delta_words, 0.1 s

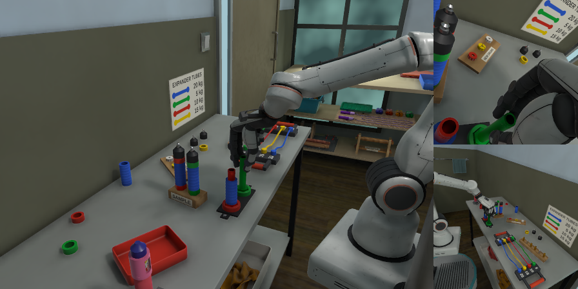R 77 456 882, -3 100 0, -48 -2 88, 17, tips 24 44 177, 35 83 178, 8 82 177, -15 61 80, -31 60 73. Base. Camera 567, 0 41 91, 100 1 0

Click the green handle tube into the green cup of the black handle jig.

R right 0 open 9t498498500i500508499m500506500r501497507l501497506 B500500500
